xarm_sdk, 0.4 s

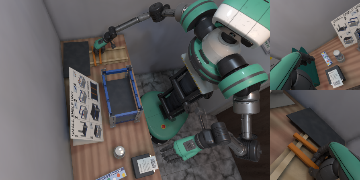R 504 -492 33, 0 1 -100, 100 -8 0, 10, tips 16 35 124, 21 62 125, 4 59 125, -13 57 122, -28 58 110. L 397 346 435, 0 0 -100, -100 0 0, 96, tips 15 12 123, 21 -106 124, 4 -106 125, -13 -107 122, -28 -104 102. Base. Camera 671 336 1228, -24 -34 -91, -93 36 10
right.set_servo_cartesian([504.0, -492.3, 32.7, 179.8, -0.5, 85.1])
right.set_gripper_position(93)
right.move_thumb(16.2, 35.1, 124.0)
right.move_index(21.0, 61.6, 125.3)
right.move_middle(3.6, 59.5, 125.0)
right.move_ring(-12.6, 57.1, 121.8)
right.move_little(-27.5, 57.7, 109.6)
left.set_servo_cartesian([397.4, 346.3, 434.6, 180.0, 0.0, -90.0])
left.set_gripper_position(850)
left.move_thumb(15.0, 12.0, 123.1)
left.move_index(21.1, -105.7, 124.2)
left.move_middle(4.0, -106.2, 125.3)
left.move_ring(-12.6, -106.9, 121.5)
left.move_little(-28.2, -104.4, 102.2)
base.move(0.0, 0.0, 0.0)

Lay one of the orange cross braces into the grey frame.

right.set_servo_cartesian([504.5, -491.8, 70.9, 179.8, -0.5, 85.1])
right.set_gripper_position(0)
right.move_thumb(16.6, 51.0, 118.3)
right.move_index(20.2, 52.3, 122.3)
right.move_middle(4.0, 54.7, 123.0)
right.move_ring(-12.4, 55.2, 121.0)
right.move_little(-27.6, 57.7, 109.6)
left.set_servo_cartesian([397.5, 346.4, 434.6, 180.0, 0.0, -90.0])
base.move(-0.1, 0.1, 0.0)
